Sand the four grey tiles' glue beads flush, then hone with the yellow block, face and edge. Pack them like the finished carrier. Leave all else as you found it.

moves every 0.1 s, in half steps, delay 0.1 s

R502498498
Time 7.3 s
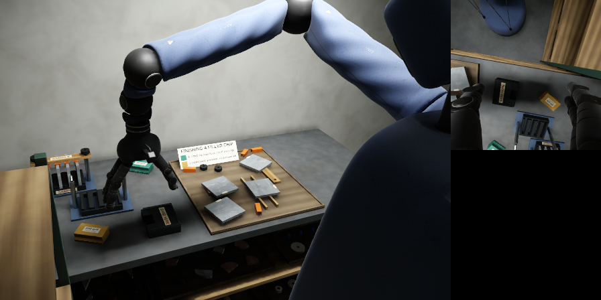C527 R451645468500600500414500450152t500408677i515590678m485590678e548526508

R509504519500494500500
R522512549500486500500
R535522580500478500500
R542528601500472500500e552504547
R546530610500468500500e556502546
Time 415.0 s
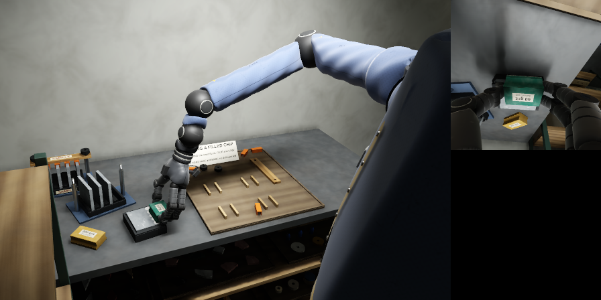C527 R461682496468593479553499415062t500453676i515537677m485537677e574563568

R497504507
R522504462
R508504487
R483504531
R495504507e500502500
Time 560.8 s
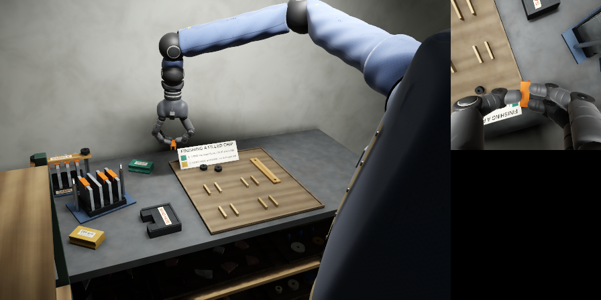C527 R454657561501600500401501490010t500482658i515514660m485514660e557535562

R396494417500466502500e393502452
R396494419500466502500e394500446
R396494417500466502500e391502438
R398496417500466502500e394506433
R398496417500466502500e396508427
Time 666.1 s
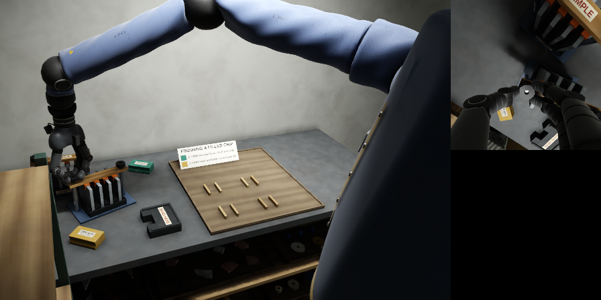C527 R388661509500600500575500566019t500478676i515519678m485519677e491528507

R502498500500614500500
R502498500500614498500
R502498500498612498500
R502498500500608500500
R502498502500606500500
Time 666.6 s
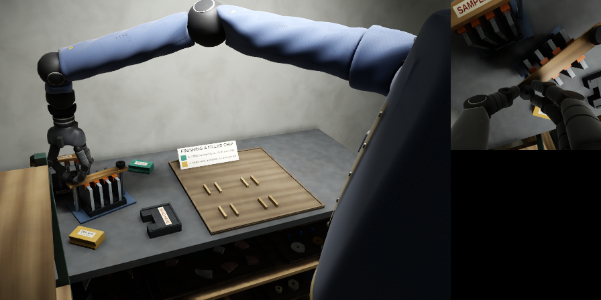C527 R387661509500600500595500467018t500478676i515519678m485519677e493540511

R504498501500604500500
R504498499500604498500
R504498499500606498500e492536487
R504498499500604500500
R504498499500604500500
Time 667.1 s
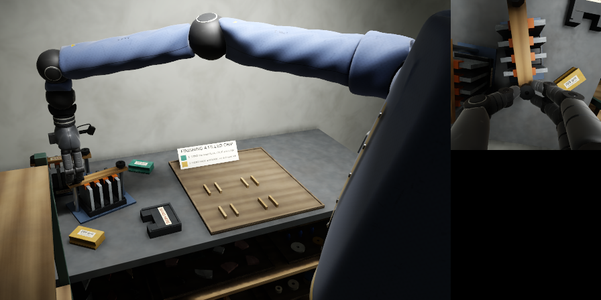C527 R388661510500600500525500403018t500479676i515519678m485520678e494548513

R504498501500602500500
R504498499500600500500
R504498499500600500500e492524489
R504498499500600500500i500485494
R504500497500600500500
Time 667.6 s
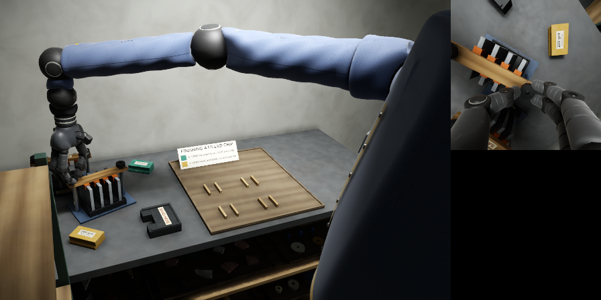C527 R388661510500600500443500418018t500479676i515520679m485520678e495555514

R504500497500600500500
R504498499500600500500
R504498497500598500500e490514487
R504500497500596498500e489504483
R502498498500596498500e489504481
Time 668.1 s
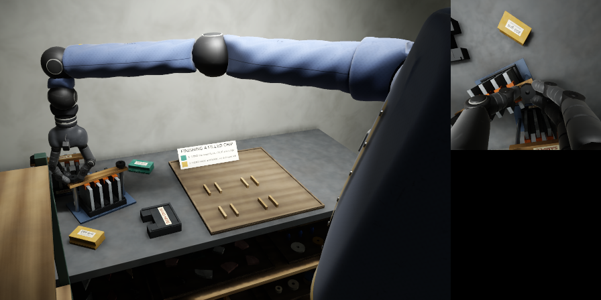C527 R388661509500600500400500496018t500479676i515520678m485520678e496559514

R502498500500596500500e492504489
R502498500500596500500e492500489
R502498500500596500500e490502487
R502498500500584500500
R504498499500548500500
